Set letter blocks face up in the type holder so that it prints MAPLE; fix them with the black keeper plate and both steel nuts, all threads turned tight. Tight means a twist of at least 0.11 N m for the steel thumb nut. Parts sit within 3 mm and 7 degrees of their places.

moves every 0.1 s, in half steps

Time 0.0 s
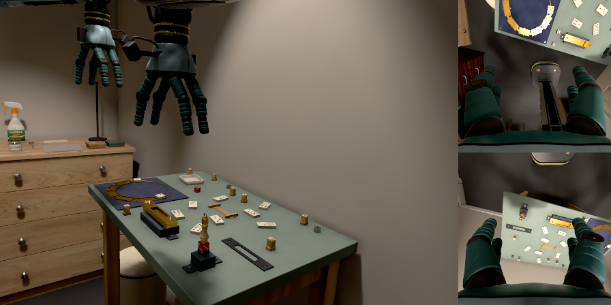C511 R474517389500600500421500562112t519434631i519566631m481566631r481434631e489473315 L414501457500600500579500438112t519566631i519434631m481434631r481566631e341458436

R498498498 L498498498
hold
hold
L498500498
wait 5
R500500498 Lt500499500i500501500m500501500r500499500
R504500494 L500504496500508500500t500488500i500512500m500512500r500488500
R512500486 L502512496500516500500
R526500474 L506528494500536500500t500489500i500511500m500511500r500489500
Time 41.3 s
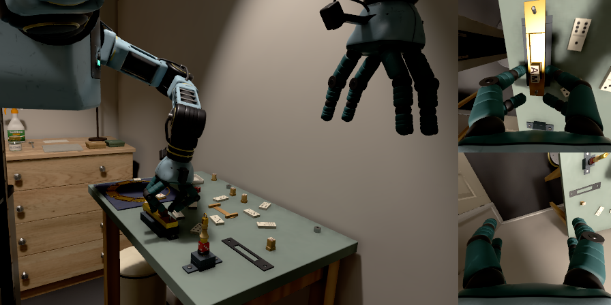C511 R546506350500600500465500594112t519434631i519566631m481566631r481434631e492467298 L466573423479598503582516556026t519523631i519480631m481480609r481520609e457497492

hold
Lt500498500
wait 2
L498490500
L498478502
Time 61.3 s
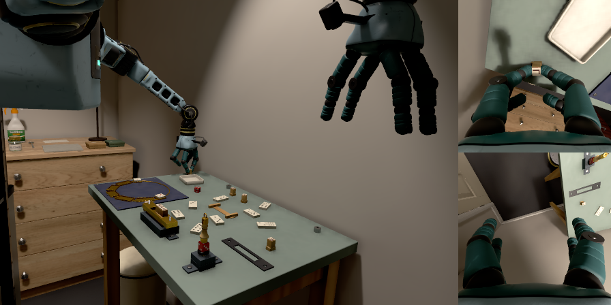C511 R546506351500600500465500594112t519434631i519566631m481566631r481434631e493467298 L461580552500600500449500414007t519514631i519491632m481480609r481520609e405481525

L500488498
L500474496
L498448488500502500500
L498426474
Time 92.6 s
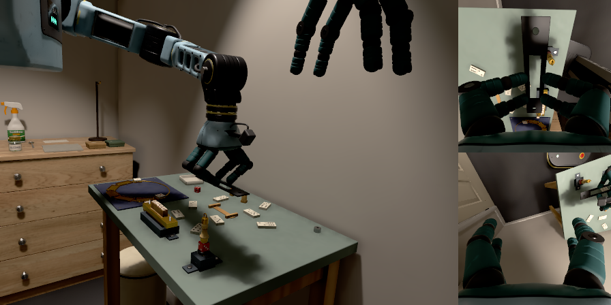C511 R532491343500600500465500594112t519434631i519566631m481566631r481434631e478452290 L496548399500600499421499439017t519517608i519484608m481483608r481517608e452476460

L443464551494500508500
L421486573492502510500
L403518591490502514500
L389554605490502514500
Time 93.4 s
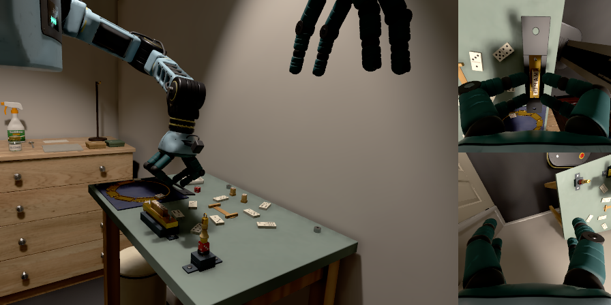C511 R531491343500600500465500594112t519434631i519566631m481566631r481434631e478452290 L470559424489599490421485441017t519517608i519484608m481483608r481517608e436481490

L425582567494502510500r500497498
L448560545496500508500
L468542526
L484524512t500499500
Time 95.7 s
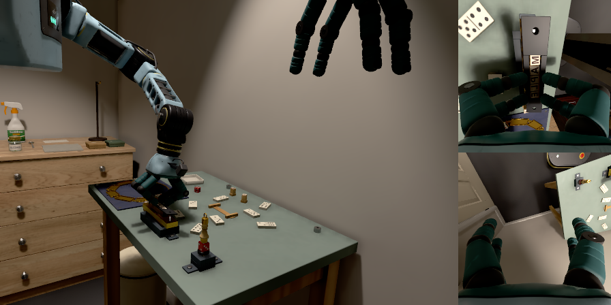C511 R531491343500600500465500594112t519434631i519566631m481566631r481434631e478452290 L459575433484598487421480442017t519517608i519483608m481483608r481516608e428486496

L498508500508500488500
L498508502512500484500
L498510502516500482500t500498500i500503500m500503500r500498500
L498510500516500480500t500498499m500502500
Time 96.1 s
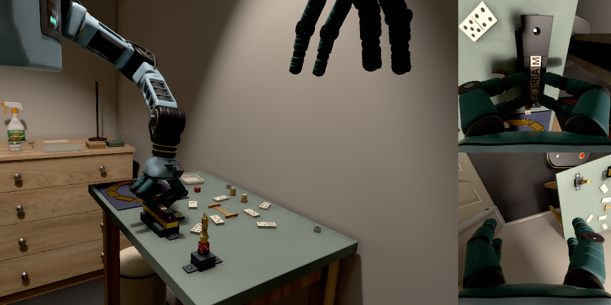C511 R531491343500600500465500594112t519434631i519566631m481566631r481434631e478452290 L459576433492599493420490441017t519517609i519484607m481486607r481514607e428487495

L498512500514500482500t500497499
L498514500510500486500
L498514502m500501500
L498508502i500504498r500499500
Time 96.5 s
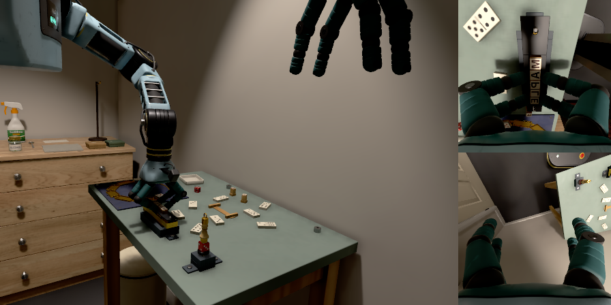C511 R531491343500600500465500594112t519434631i519566631m481566631r481434631e478452290 L459578433500600498420499440017t519516609i519483609m481486607r481514607e428488494

L498506500502500498500
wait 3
L498500502
Lt500499500i500501500r500499500
Lt500501500i500499500m500499500r500501500
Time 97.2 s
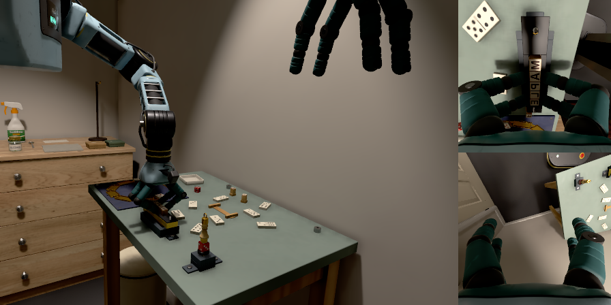C511 R531491343500600500465500594112t519434631i519566631m481566631r481434631e478452290 L459578433500600499420500440017t519516609i519483609m481487607r481513607e429488494

Lt500503500i500496500m500496500r500503500
Lt500506500i500494500m500494500r500506500
Lm500491501r500509501
Lm500491501r500509501
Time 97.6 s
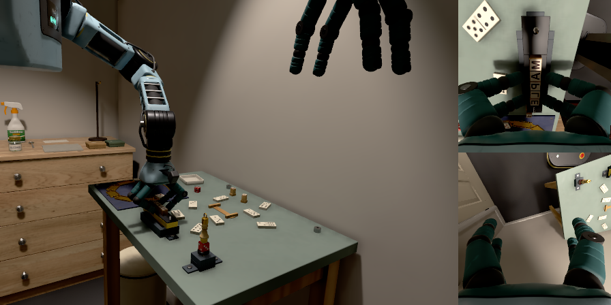C511 R531491343500600500465500594112t519434631i519566631m481566631r481434631e478452290 L460578433500600499420499440026t519521609i519479609m481481607r481518607e429488494

Li500498500m500495501r500506501
L498498500t500501500m500498501r500502501
L498492500m500500501
L498482500
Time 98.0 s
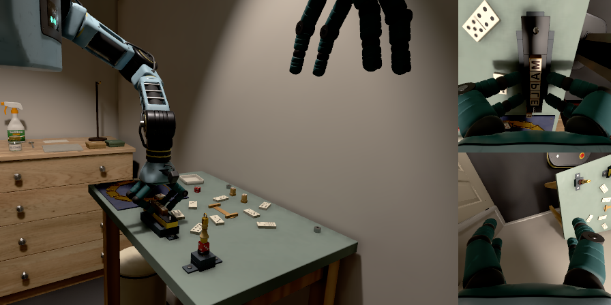C511 R531491343500600500465500594112t519434631i519566631m481566631r481434631e478452290 L460578433500600499420499440030t519523609i519477609m481477609r481523609e429488494

L498470500
L498460500
L496450500
L498446502
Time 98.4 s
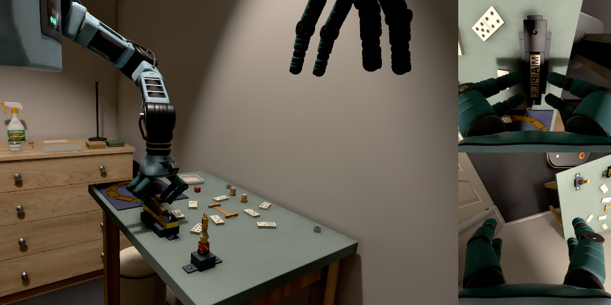C511 R531491343500600500465500594112t519434631i519566631m481566631r481434631e478452290 L460573433500600499420500440030t519523609i519477609m481477609r481523609e429486496

L496450502
L498460502
L498474500
hold
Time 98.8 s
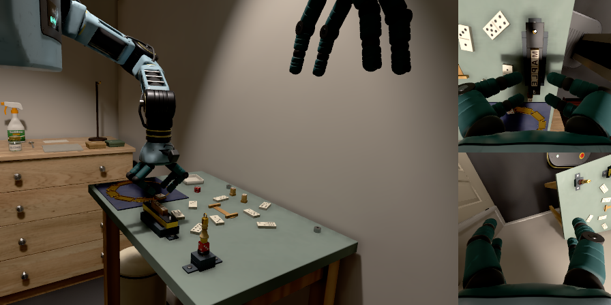C511 R531491343500600500465500594112t519434631i519566631m481566631r481434631e478452290 L459566433500600499420500440030t519523609i519477609m481477609r481523609e428482497

hold
hold
hold
Lt500494506i500505504
Lt500492507
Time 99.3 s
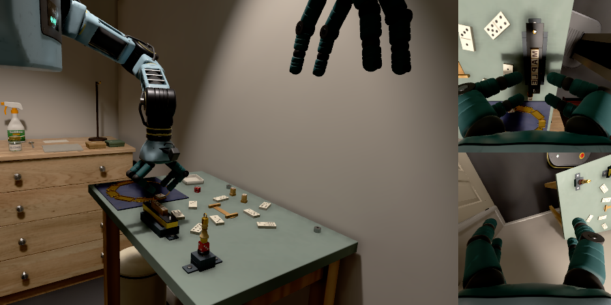C511 R531491343500600500465500594112t519434631i519566631m481566631r481434631e478452290 L459566433500600499420499440028t519522610i519478610m481477609r481523609e428482497

Lt500492507i500505503
Lt500491506i500506503
Lt500494506i500506503
Lt500499507i500506503
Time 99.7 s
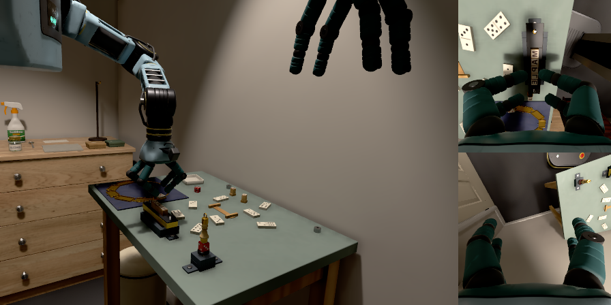C511 R531491343500600500465500594112t519434631i519566631m481566631r481434631e478452290 L459566433500600499420499440011t519512620i519484614m481477609r481523609e428482497

Lt500505507i500506502
Lt500508507i500506502
Lt500509507i500505502
Li500503503
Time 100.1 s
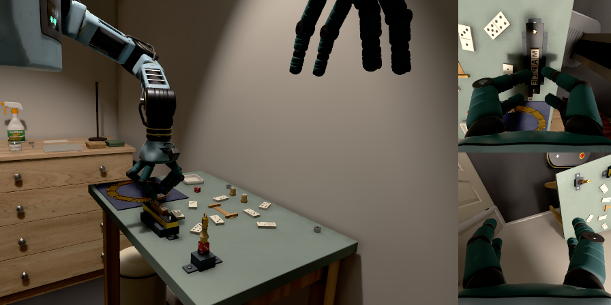C511 R531491343500600500465500594112t519434631i519566631m481566631r481434631e478452290 L459566433500600499420499440012t518519629i519491617m481477609r481523609e428482497

Li500500503
Li500498504
Li500497504
Li500497504
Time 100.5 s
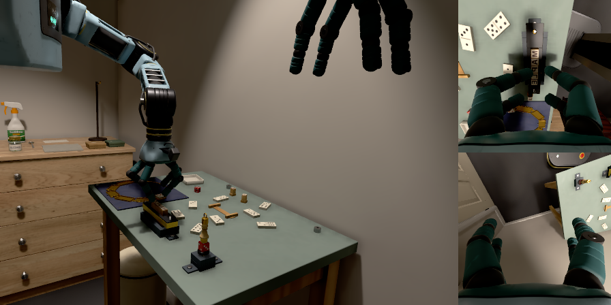C511 R531491343500600500465500594112t519434631i519566631m481566631r481434631e478452290 L459566433500600499420499440017t518523631i519489622m481477609r481523609e428482497

L498498502i500496504
L500496510500492498500i500496504
L504494520498482498500i500496504
L512496538498462498500i500495504
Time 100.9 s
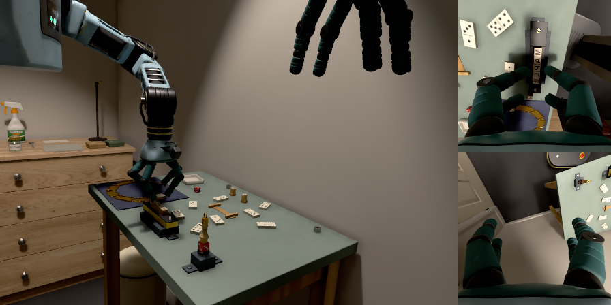C511 R531491343500600500465500594112t519434631i519566631m481566631r481434631e478452290 L460565434501600499423500436022t518523631i519485626m481477609r481523609e428482498

L521498558496442496500i500495503
L533500584496420496500i500495503
L543500604496406494500i500495503
L553500617498398494500
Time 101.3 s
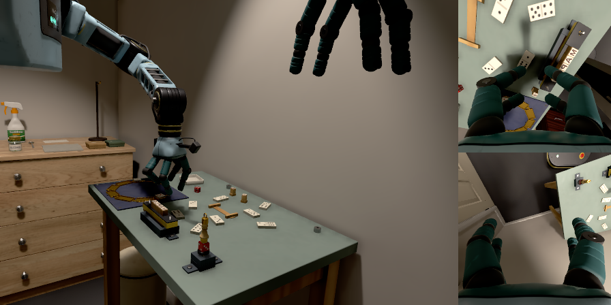C511 R531491343500600500465500594112t519434631i519566631m481566631r481434631e478452290 L465565444503600497449499414027t518523631i519480630m481477609r481523609e421481503

L557500623498396492500
L563500625500394492500e468488520
L565500627502394490500
L569500627502392492500
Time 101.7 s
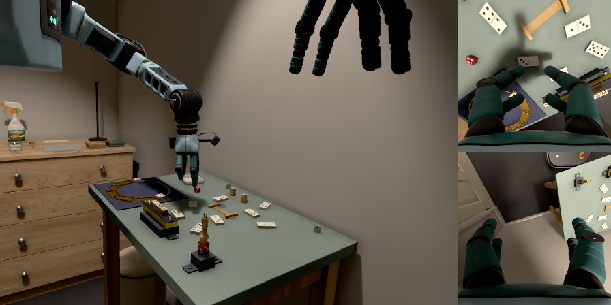C511 R531491343500600500465500594112t519434631i519566631m481566631r481434631e478452290 L476565466508600500510499401029t518523631i519477631m481477609r481523609e415480507

L571500627504392492500
L573500627504392492500
L575500627506394492500
L577502629508394494500
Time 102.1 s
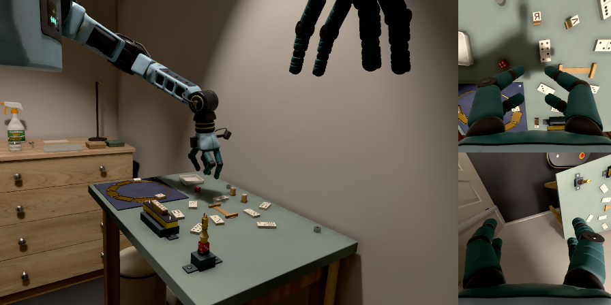C511 R531491343500600500465500594112t519434631i519566631m481566631r481434631e478452290 L488566486509599507563499422029t518523631i519477631m481477609r481523609e416480506

L579504627508394494500
L573514617508398494500
L567526603508406496500
L553542579508424496500
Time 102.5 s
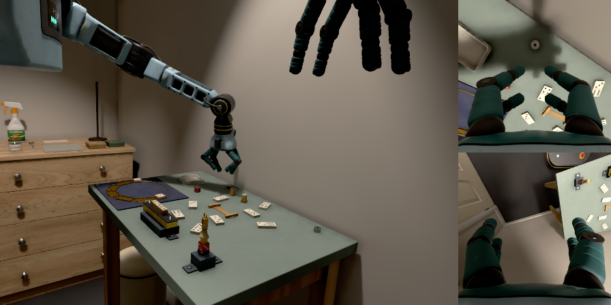C511 R531491343500600500465500594112t519434631i519566631m481566631r481434631e478452290 L499568504505599514594500466029t518523631i519477631m481477609r481523609e424483500

L539550558506442498500
L520546534506464498500
L508536516
L502522506
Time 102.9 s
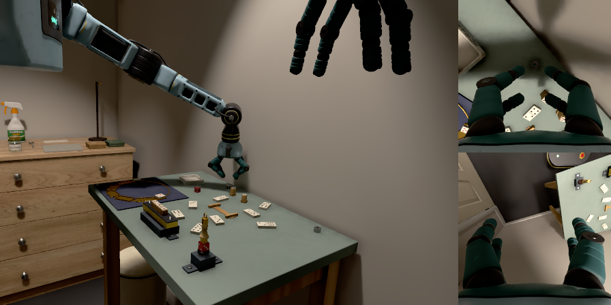C511 R531491343500600500465500594112t519434631i519566631m481566631r481434631e478452290 L503575510502599516599500486029t518523631i519477631m481477609r481523609e433487490

hold
hold
hold
hold
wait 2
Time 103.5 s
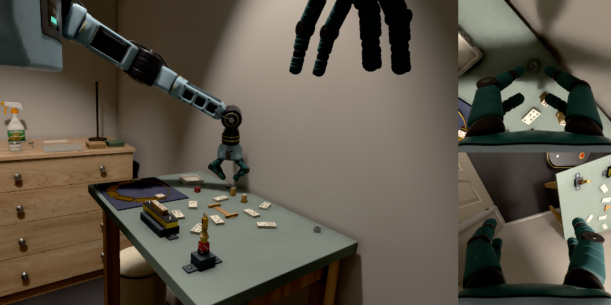C511 R531491343500600500465500594112t519434631i519566631m481566631r481434631e478452290 L504576510502598517599500486029t518523631i519477631m481477609r481523609e434488488

hold
L496498498
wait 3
L496500498
L496504498
L494514498
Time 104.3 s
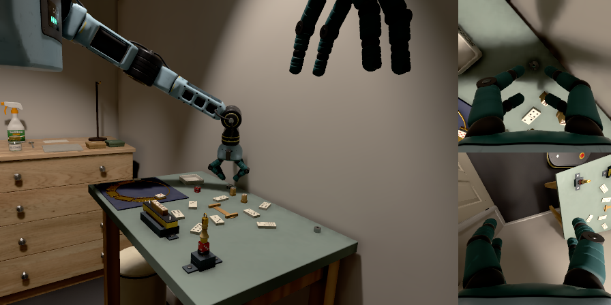C511 R531491343500600500465500594112t519434631i519566631m481566631r481434631e478452290 L504577510502598517599500486029t518523631i519477631m481477609r481523609e434488488

L494522500
L496528498
L498528500
L496524498
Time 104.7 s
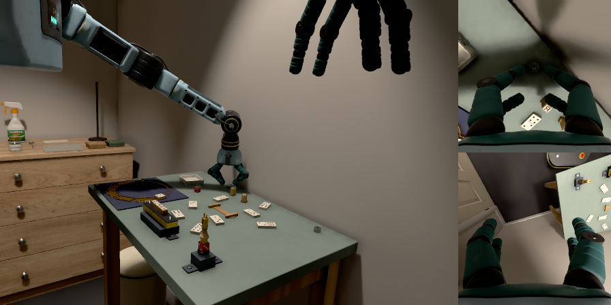C511 R531491343500600500465500594112t519434631i519566631m481566631r481434631e478452290 L503581510502599517599500486029t518523631i519477631m481477609r481523609e436490484

L496516498
hold
L496502500
hold
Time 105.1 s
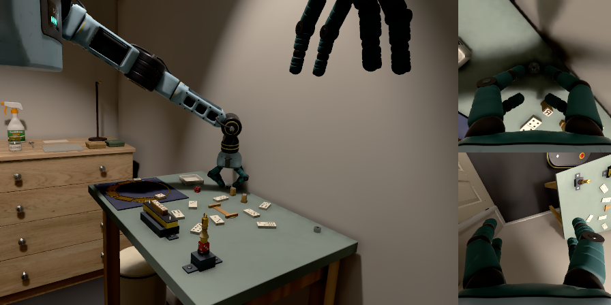C511 R531491343500600500465500594112t519434631i519566631m481566631r481434631e478452290 L503583510502598517599500486029t518523631i519477631m481477609r481523609e437492481

hold
hold
hold
Lt500491500i500509500
hold
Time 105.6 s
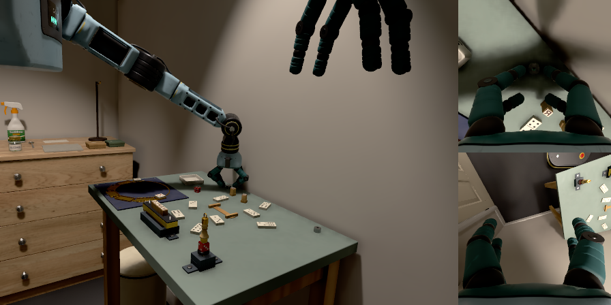C511 R531491343500600500465500594112t519434631i519566631m481566631r481434631e478452290 L504583510502598517599500486021t518518631i519481631m481477609r481523609e437492481

hold
hold
Lt500498499i500504499
Lt500497499i500506499
Lt500496498i500508498
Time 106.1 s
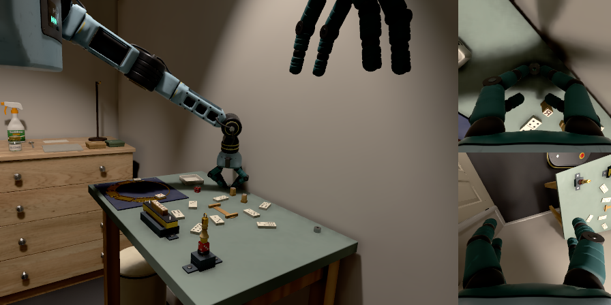C511 R531491343500600500465500594112t519434631i519566631m481566631r481434631e478452290 L504583510502598517599500486014t518515631i519484631m481477609r481523609e437492481

Lt501495498i500509498
Lt501494498i500510497
Li500511497
hold
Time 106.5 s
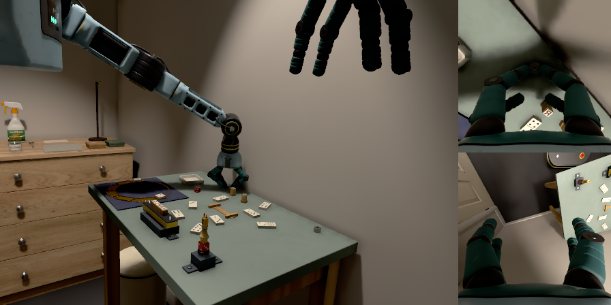C511 R531491343500600500465500594112t519434631i519566631m481566631r481434631e478452290 L503583510502598517599500486013t519515631i519485632m481477609r481523609e437492481

hold
L496488498
L494474496500498500500
L490448486500490500500
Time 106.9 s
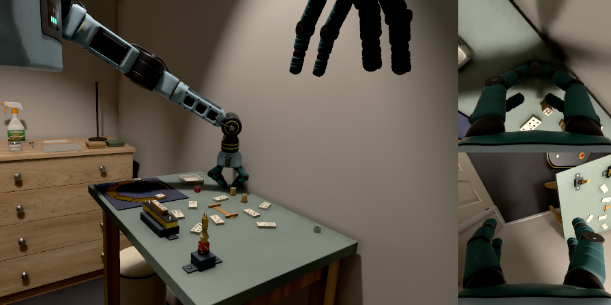C511 R531491343500600500465500594112t519434631i519566631m481566631r481434631e478452290 L504582510502598517599500486013t519515631i519486632m481477609r481523609e436491483

L480424472498478500500
L465414450498460500500
L453416428498444500500
L439438405498430500500
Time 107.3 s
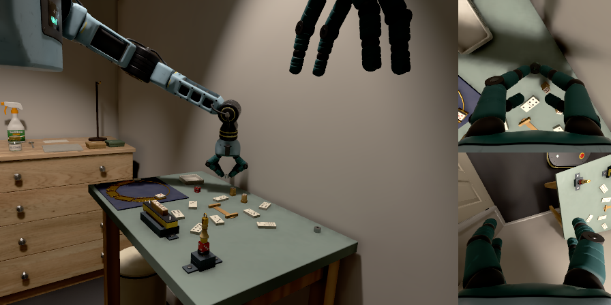C511 R531491343500600500465500594112t519434631i519566631m481566631r481434631e478452290 L500570504500598517600499503013t519515631i519486632m481477609r481523609e429485495

L429460387498422502500
L423480377498418502500
L419492373498416502500
L417498373498414502500e488514502
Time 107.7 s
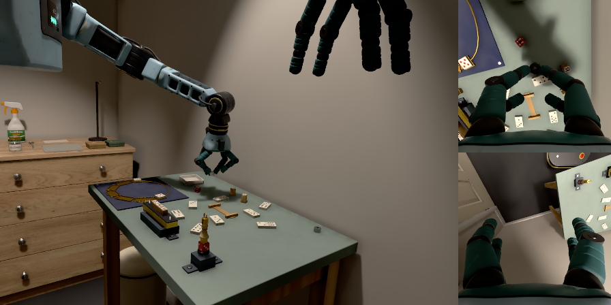C511 R531491343500600500465500594112t519434631i519566631m481566631r481434631e478452290 L489566486494599516590499543013t519515631i519486632m481477609r481523609e424484500

L417498373498414502500
L415500375498414502500
L413500375498414502500
L413500377498414502500
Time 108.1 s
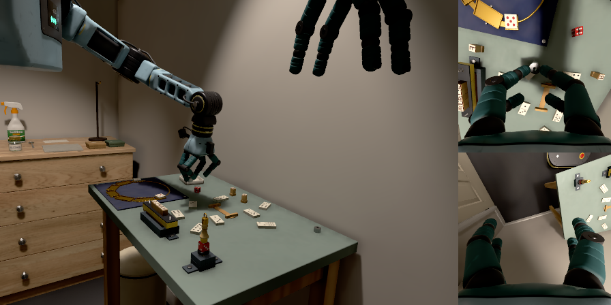C511 R531491343500600500465500594112t519434631i519566631m481566631r481434631e478452290 L478565469489599512567499575013t519515631i519486632m481477609r481523609e421487500

L413500381498414502500
L419498393498418502500
L429500407498424502500
L443502429498438502500
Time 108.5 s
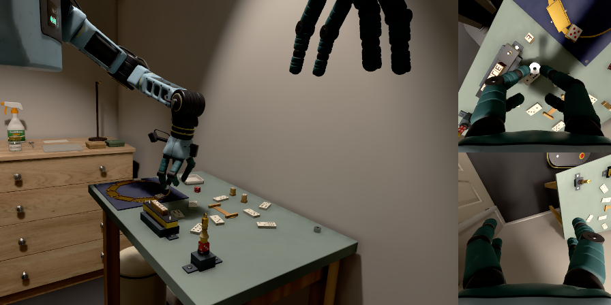C511 R531491343500600500465500594112t519434631i519566631m481566631r481434631e478452290 L465565451485599505528499596013t519515631i519486632m481477609r481523609e419492499

L457504448498454502500
L474510470498472502500
L486514484
L494512494
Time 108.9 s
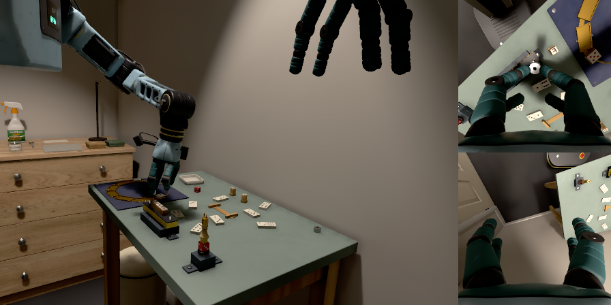C511 R531491343500600500465500594112t519434631i519566631m481566631r481434631e478452290 L459567443483599501503500600013t519515631i519486632m481477609r481523609e417495497

L496508498
hold
hold
hold
hold
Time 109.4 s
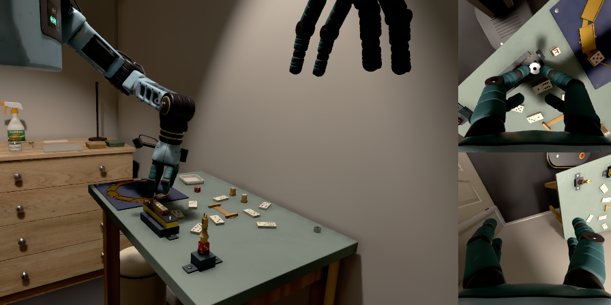C511 R531491343500600500465500594112t519434631i519566631m481566631r481434631e478452290 L459568443483598500502500600013t519515631i519486632m481477609r481523609e417496497

hold
L498500502
hold
L498500504
L498500502
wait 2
L494506508486490500500
L488510514474480500500
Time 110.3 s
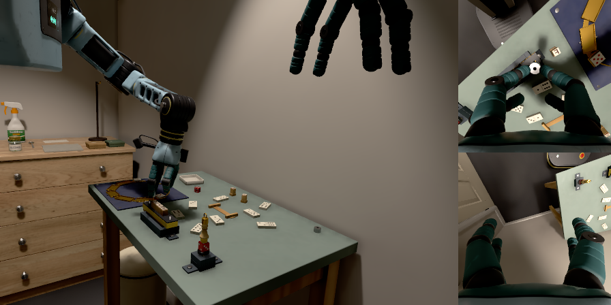C511 R531491343500600500465500594112t519434631i519566631m481566631r481434631e478452290 L459568443482598497500503600013t519515631i519486632m481477609r481523609e417496497

L488512514474480498500
L492510510
L494510504
L498510502498498500500
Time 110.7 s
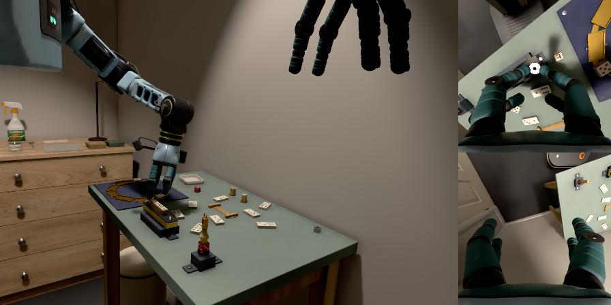C511 R531491343500600500465500594112t519434631i519566631m481566631r481434631e478452290 L458570444484598487493512599013t519515631i519486632m481477609r481523609e411496500

L498510500
L498508500
L498506500
L496506500t499499500i500500498
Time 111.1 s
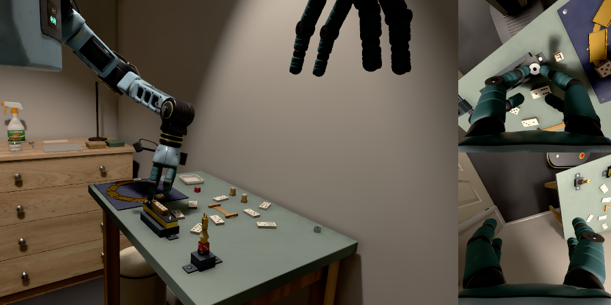C511 R531491343500600500465500594112t519434631i519566631m481566631r481434631e478452290 L458571444483598487493512599012t519515631i519486632m481477609r481523609e411496500

L496506500t498498500
Lt497497500i500500498
Lt498495499i500502497
Li500504497
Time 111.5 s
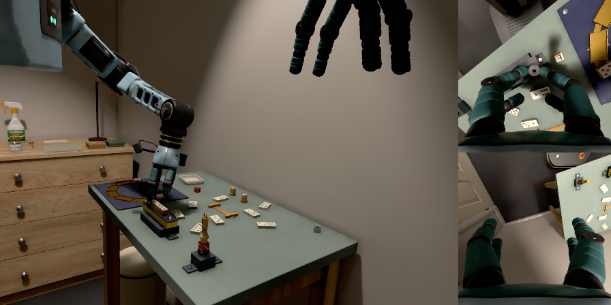C511 R531491343500600500465500594112t519434631i519566631m481566631r481434631e478452290 L457572444483598487493512599014t517514632i519484630m481477609r481523609e411496500

Lt501495498i500507498
hold
hold
L498498500
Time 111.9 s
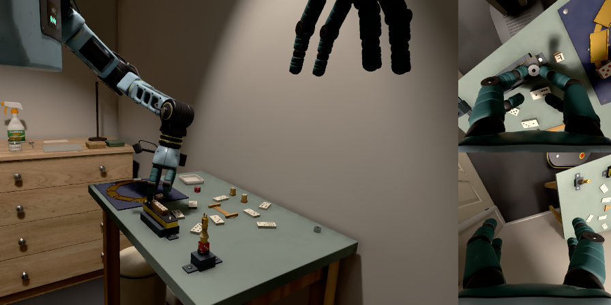C511 R531491343500600500465500594112t519434631i519566631m481566631r481434631e478452290 L457572444483598487493512599013t518513631i519484630m481477609r481523609e411496500

L498496500
L498494500
L498494500
L498494500
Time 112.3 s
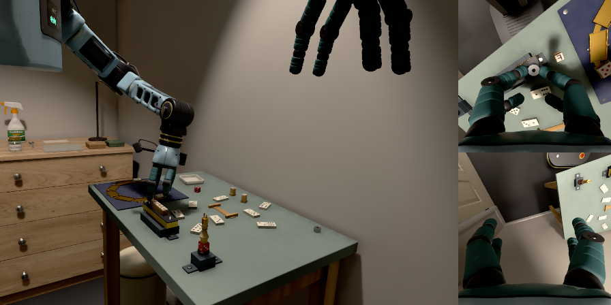C511 R531491343500600500465500594112t519434631i519566631m481566631r481434631e478452290 L457571444483598487493512599013t518513631i519484631m481477609r481523609e411496500

hold
hold
hold
L498496502
L498492502
